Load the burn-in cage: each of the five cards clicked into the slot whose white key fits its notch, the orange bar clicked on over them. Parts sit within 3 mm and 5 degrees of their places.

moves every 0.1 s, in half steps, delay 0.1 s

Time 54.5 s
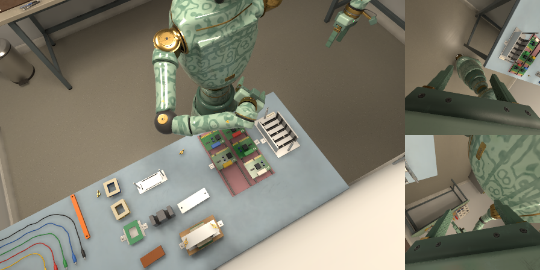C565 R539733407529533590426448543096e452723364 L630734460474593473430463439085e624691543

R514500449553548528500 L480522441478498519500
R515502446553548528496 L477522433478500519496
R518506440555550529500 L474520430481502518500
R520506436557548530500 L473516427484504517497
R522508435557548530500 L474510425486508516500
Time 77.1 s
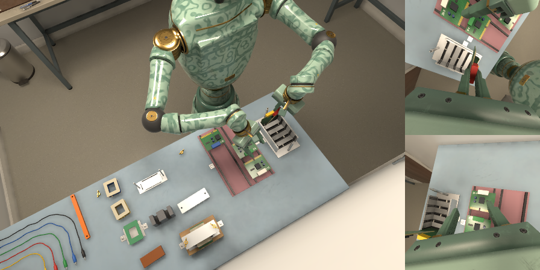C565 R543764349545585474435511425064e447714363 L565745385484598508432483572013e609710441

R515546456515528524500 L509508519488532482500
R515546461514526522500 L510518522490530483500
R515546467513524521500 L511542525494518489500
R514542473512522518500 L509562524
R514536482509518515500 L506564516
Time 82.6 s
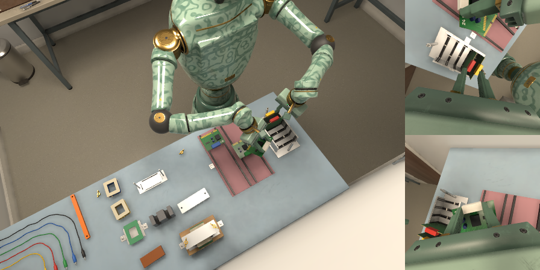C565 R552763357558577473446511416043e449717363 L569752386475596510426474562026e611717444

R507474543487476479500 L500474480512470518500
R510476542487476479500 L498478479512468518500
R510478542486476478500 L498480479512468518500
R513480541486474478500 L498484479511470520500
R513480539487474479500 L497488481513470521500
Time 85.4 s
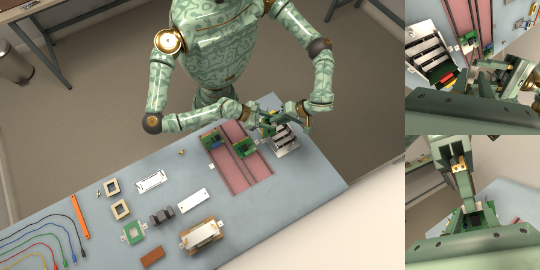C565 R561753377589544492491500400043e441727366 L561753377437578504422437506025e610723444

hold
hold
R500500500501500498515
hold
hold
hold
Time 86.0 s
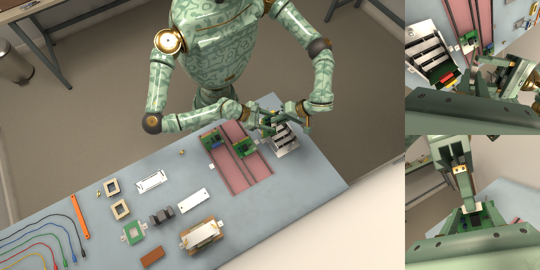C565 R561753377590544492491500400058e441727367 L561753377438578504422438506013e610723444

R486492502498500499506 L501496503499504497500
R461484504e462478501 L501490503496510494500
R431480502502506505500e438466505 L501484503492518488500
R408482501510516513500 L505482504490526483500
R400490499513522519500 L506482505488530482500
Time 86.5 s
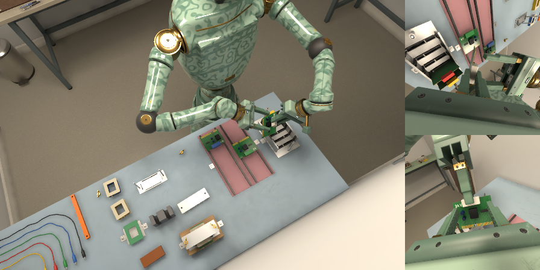C565 R551750377588546490488501401064e430721368 L562751377443582507420443516013e609719442

R405502497516526523500 L508484506488530482500
R414512492515528524500 L510486507488530482500
R421520491516528527500 L510486507487532479500e491484490
R428526490516528527500 L509486509487532479500
R434528490515528524500 L508486508488530482500
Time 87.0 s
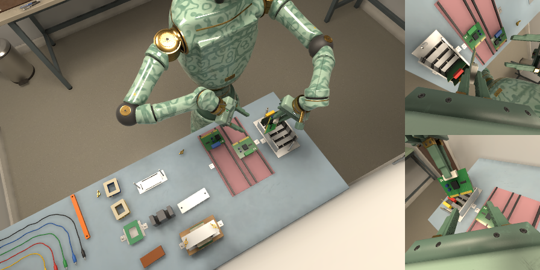C565 R530752376575562479466509406064e418716372 L564748379458590511419458541013e607715440

R437532489515528524500 L509488509488532482500
R441534489517528525500 L509490509488532482500
R444538488517528525500 L512492508488530482500
R448540490515528524500 L512494508488530482500
R451542491515528524500 L511496509488530482500
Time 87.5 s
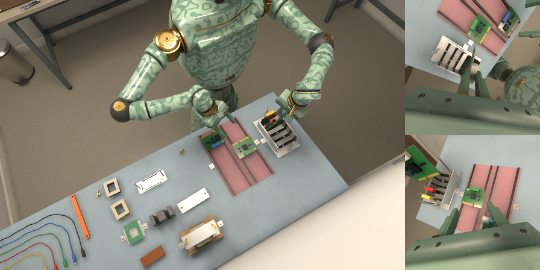C565 R514760373554580474442512419064e414713374 L566745381477597510429477566013e607711439

R456542491515528524500 L511498509489530480500
R460546491515528526500 L513502510487530479500
R462550492515528526500 L515508511487530481500
R468550492514526524500e525502487 L517528512490524487500e508536512
R476546496513524521500 L516554514496514494500e506556516
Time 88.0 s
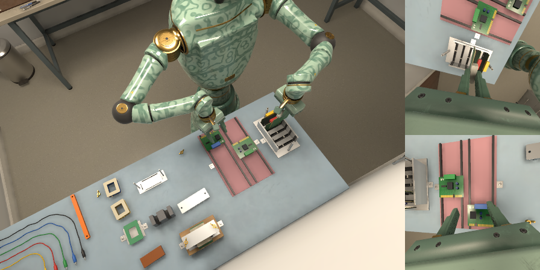C565 R502774370526594476420506440064e418714372 L570746383498600501449498586013e609713441

R486540498512520516500 L512566512e503560517
R492534499510516513500 L508560508e500552515
R496528500507510510500 L505544504
R498524504502506505500 L501532503
R501518503 L499520502
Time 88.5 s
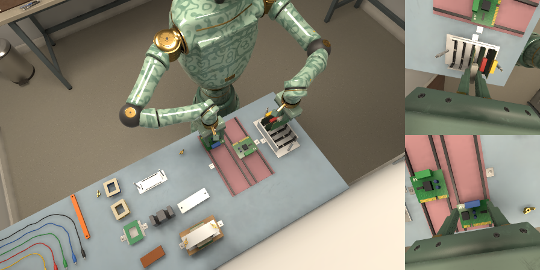C565 R499783369511598481412501452064e423716369 L573760385499600500452499588013e609724444

R501510503 L500512500
R502504501 L500504500
R502500501500500500500
hold
hold
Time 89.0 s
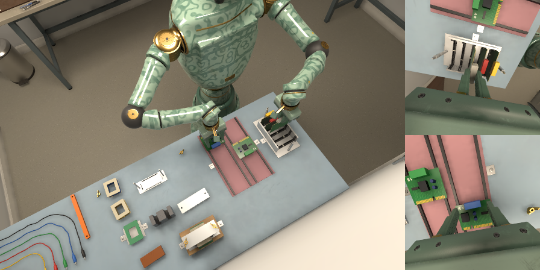C565 R499786369510598481412500453064e424717369 L573763385499600500452499588013e608727445

R499500502
L499500502
R499508502 L499504502499500497500
R501518503 L497510501
R501524503 L497516501
R501526503 L499522502
R501522503 L499524502
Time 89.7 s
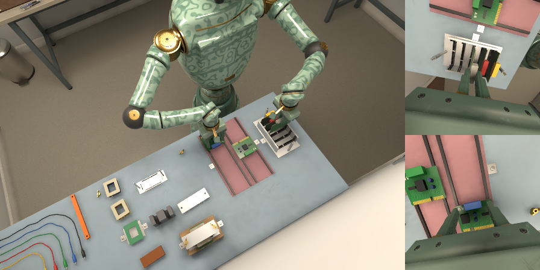C565 R499789370510598481412500453064e425719369 L572765385501600500452500588013e608728445

R499520502 L499524502
R499514502 L499526502
R499508502500500500460 L499528502
R499502502500500500460 L500528500
R500500500500500500460 L500528500e488528508
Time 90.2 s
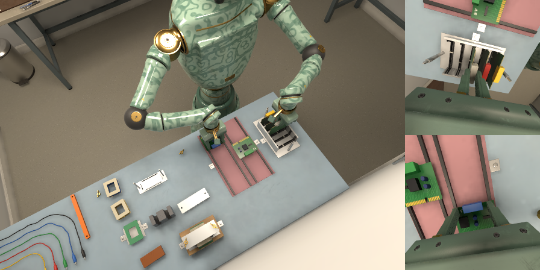C565 R500794370510598481412500453047e425721370 L572773385501600500452500588013e606734447

R500498500500500500490 L500526500
R499498502500500500490 L499528502
R499498502500500500490 L499522502498498499500
R500500500 L499524502
hold
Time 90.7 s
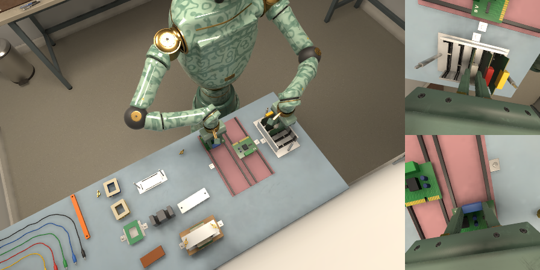C565 R499793370510598481412500453043e425721370 L572777385501600499452502588013e605738448

hold
L499508502
L499496502
L499494502
hold
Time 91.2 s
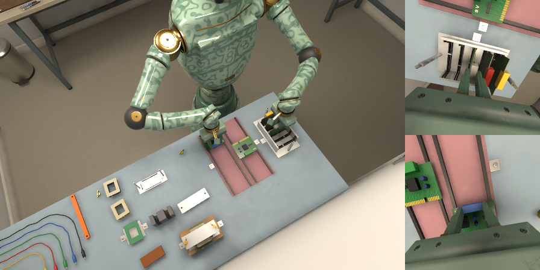C565 R500794370510598481412500453043e425721370 L573777385501600499452501587013e605737447

hold
R501484503 L499496502500500500510
R504468502 L499498502500500500506
R513452501496494494500
R523440502492486488500 L499498502
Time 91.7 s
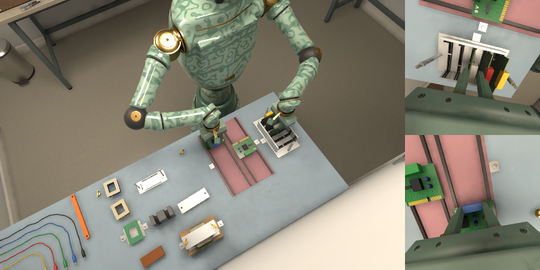C565 R500791370510598481412500453043e425720369 L572777385501600499452501588019e605737447

R534438502488478484500 L499480502
R542438503487476481500 L500458500502498501500
R549446504487476479500 L501440498504492506500
R553452504487476479500 L500434496508482512507
R557456504486476478500 L501436494511476516500
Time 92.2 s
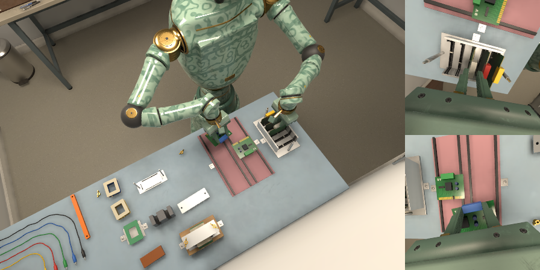C565 R509776371528593475422507438043e424716369 L572769385499600501450499586019e607731446

R557460504486476478500 L499444493512472518500
R558464506487476479500 L497452492512470518500e501466487
R558466506487476479500 L498458490512468518500
R561468505486476478500 L496464489513470519500
R561468505486476478500 L496468489513470519500
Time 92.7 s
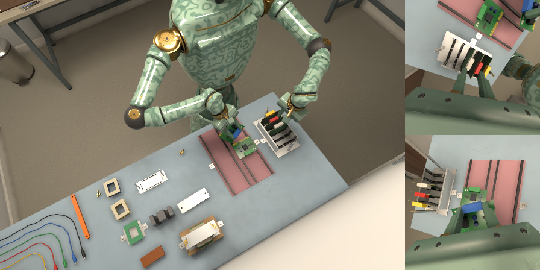C565 R524766372549583473438511422043e427717368 L572756383483598508431482570026e609720442

R560472507486476478500e518506495 L496472489512470518500
R560474507487476479500 L496474489512470518500
R560476507487476479500 L496478489512470518500
R562476508486476478500 L494480489512470518500
R560480507486476478500 L493484490511468520500
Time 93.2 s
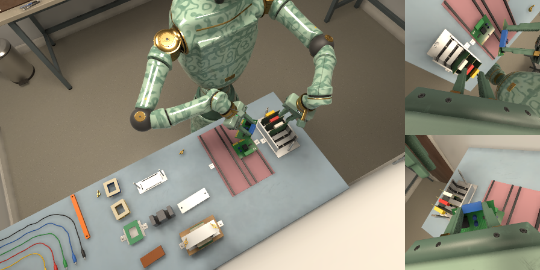C565 R542758373571567477461510408043e434720366 L571748379462592512419461544026e609714441

R557482510487476479500 L491486491511470520500
R556484512487476479500 L490492493512470518500
R554486511487476479500 L488496492512470518500
R544490509488480482500 L489502495511474516500
R533494510491484485500 L490504498508480512500
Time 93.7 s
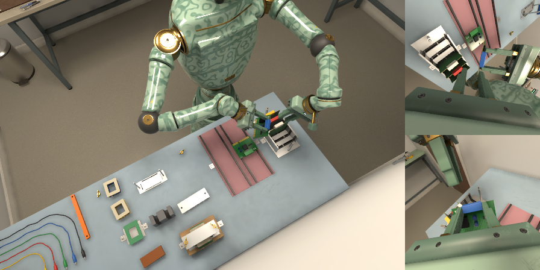C565 R555754375585552486481504402043e439724366 L569746377446584509419445519026e610715442

R520496509493488490500 L491504500505486509500
R513498506496492494500 L495504502504492506500
R505498502497496497500 L497502501501496503500
L497502501
R499498502
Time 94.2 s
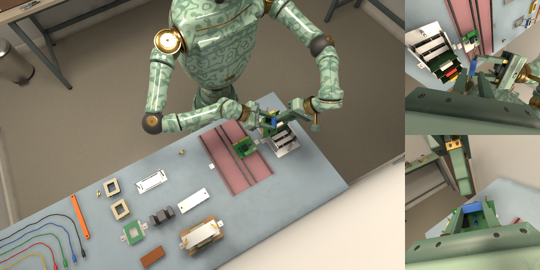C565 R561753377590544492491500400043e441726366 L567747377439579506421439507026e611718443

L499500502500500500500
hold
hold
L488510501501498503500
L478522501500496504500
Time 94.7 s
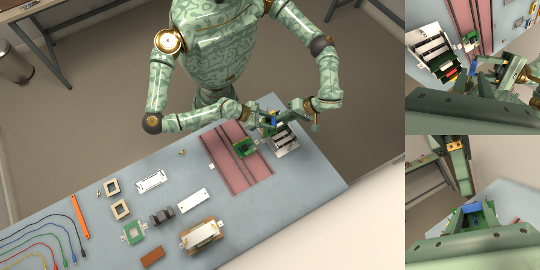C565 R561753377590544492491500400043e441726366 L566748377438579505422438507026e611719444

L474528504
L479524504
L483516503
L491508500
L496504500
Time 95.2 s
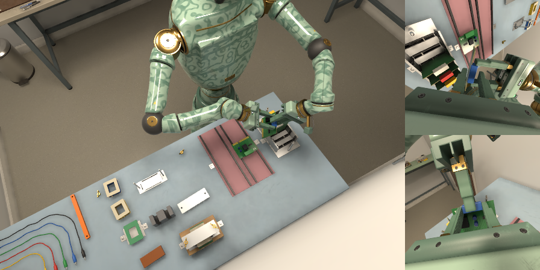C565 R561753377590544492491500400043e441726366 L561753377437578505422437506026e610723444

hold
hold
L501498503500500500474
hold
hold
hold
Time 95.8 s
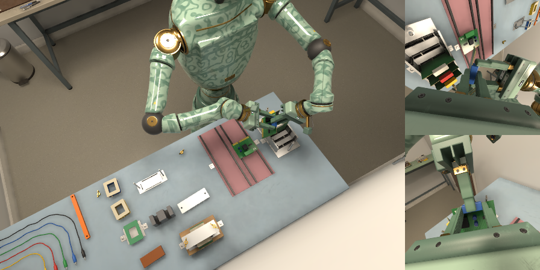C565 R561753377590544492491500400043e441726366 L561753377437578505422437505013e609724444

R500500500500500500515
hold
hold
hold
R495498502500500500506
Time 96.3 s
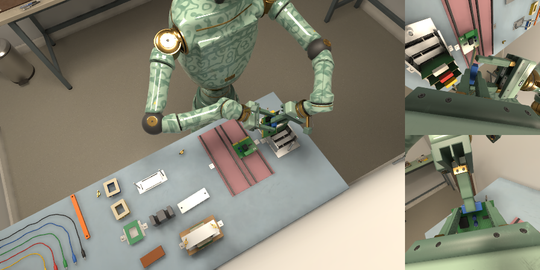C565 R561753377590544492491500400058e441726366 L561753377437578505422437506013e609724444

R473488501 L500494500497506497500
R449480501502502501500 L502488501493514490500
R431480498507512510500 L504484502491522485500
R424486493512522518500e450460504 L508482501488528482500
R436496487514526522500 L511482500488530482500
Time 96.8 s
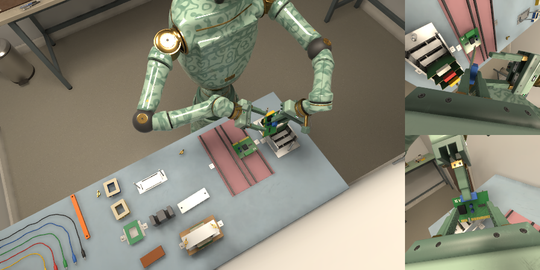C565 R550750376587548488485502401064e433723367 L562751377444582508419443518013e609721443

R451508482515528524500 L513484501487532479500
R461518480515528524500 L513486501487532479500
R468520479515528524500 L511486500487532481500
R475524478515528524500 L513486501488530482500e490486489
R481528478515528524500 L514486502489530480500
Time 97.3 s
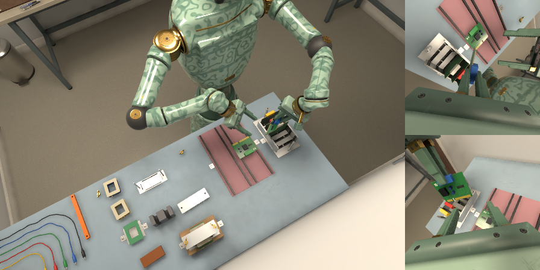C565 R538754371569568476458511410064e430716366 L566747377464593511421463549013e605714438

R486532478515528524500 L513488501488530482500
R487532479515528524500 L513490501488530482500
R490536478515528524500 L514492502487530481500
R492538479515526524500 L517494501487530479500
R496540481515526524500 L517496501489530480500
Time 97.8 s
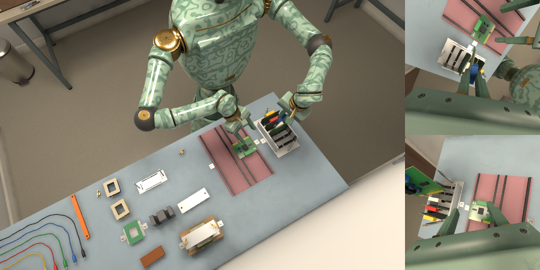C565 R535763365548583473437512423064e437714364 L569745377481598508431481570013e605711437

R498542479515528524500 L515500500488532482500
R502544481515528524500 L519506502488530482500
R503546484514526524500 L521516503488528482500
R506546487513524521500 L521540503492518488500e501546512
R505544489512522518500 L519562502497508497500
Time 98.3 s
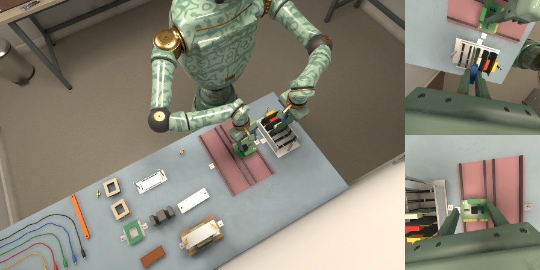C565 R535776360521595477417505444064e453714362 L574749378500600500451500587013e605715439

R506536492511518516500 L514564502
R506530496508514512500 L508552501
R506524501504508506500 L502536501
R504520502 L499526502
R504514502 L499514502
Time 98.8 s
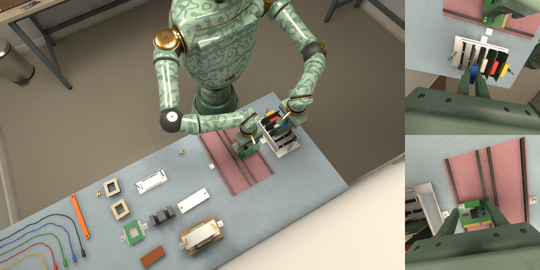C565 R537784359510598482412500453064e461716363 L577762378500600500451499587013e604725441

R502508501500500500500 L499508502
R501502503 L500502500
hold
hold
hold
R499508502 L497506501498500499500
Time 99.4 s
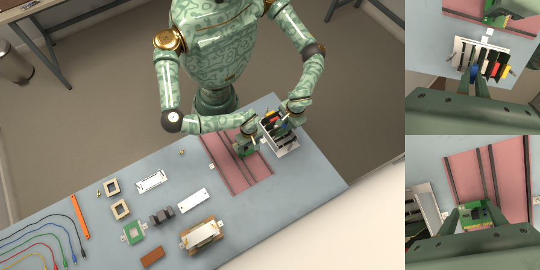C565 R537785359510598482412500453064e462717363 L577763378500600500451499587013e604726441

R501520503 L497514501
R500530504 L499520502
R500530504 L499522502
R498528504 L499524502
R499522502 L499524502e489526504
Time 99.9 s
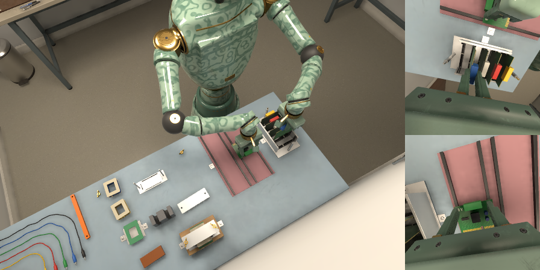C565 R537792360510598482412500453064e462721364 L577768378500600500451500587013e603730442

R499516502 L500526500e489528504
R500508500498502499460 L500528500
R500502500498502499460 L499528502
R502498501500500500460 L499526502498500499500
R501498503500500500490 L499528502
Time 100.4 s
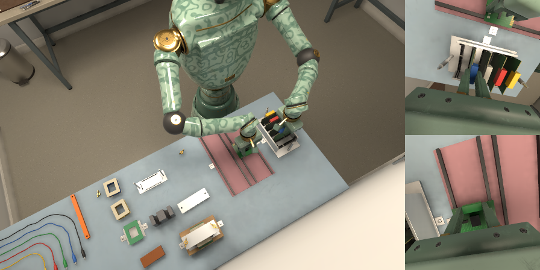C565 R537794360510598481411500454043e462723364 L577775378500600500451500587013e602735443

R499498502500500500490 L500526500
R497500501500500500490 L499524502
R500500500 L499524502
hold
L499522502
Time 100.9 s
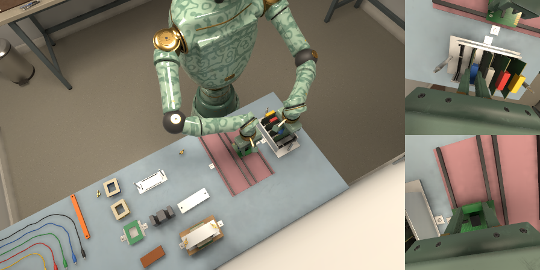C565 R537794360510598481411500454043e462723364 L577777378501600499452501587013e600738444

L499510502
L499498502
L499496502
hold
hold
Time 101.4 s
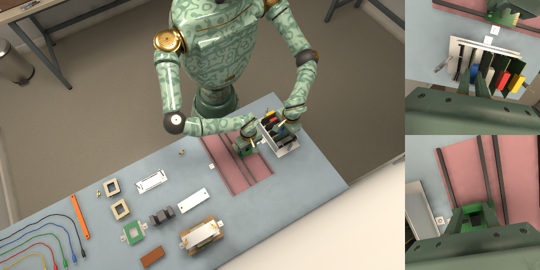C565 R538794360510598482411500454043e462723364 L577777378500600499452501587013e601737444

hold
R499484502 L497496501500500500510
R499468502498498499500 L497498501500500500506
R503450503496492494500 L499500502
R506442507492484488500 L502500501
R509438509488480484500 L502480501
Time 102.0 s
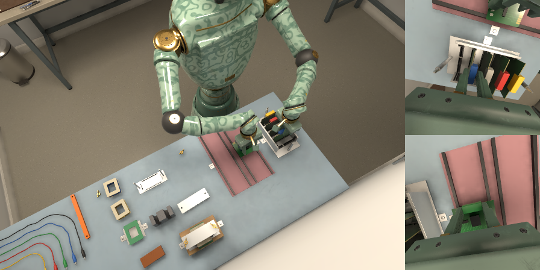C565 R538787360513597480413502451043e460719363 L576777378500600499452501588019e601737444

R512440512487478481500e469476495 L499458502502498501500
R513444515487476479500 L497440501504492506500
R516450514487476479500 L497432501509484510507
R516458514487476481500 L496436500511476516500
R518462514487476481500 L494444499512472518500
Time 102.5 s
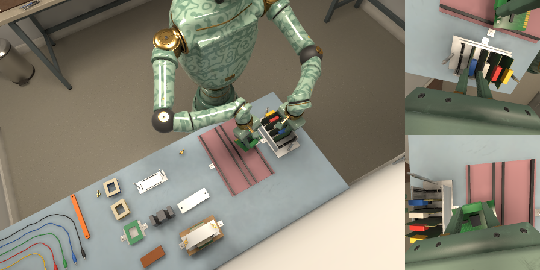C565 R541773363533591474425509435043e453715362 L576766378497600502447497585019e603729442

R517464516487476479500 L494452499512470518500
R519466517487476479500 L492458499513468519500
R519468515487476479500 L490464498513468519500
R521470516487476479500 L489468500512470518500
R521472516486476478500 L491470500512470518500
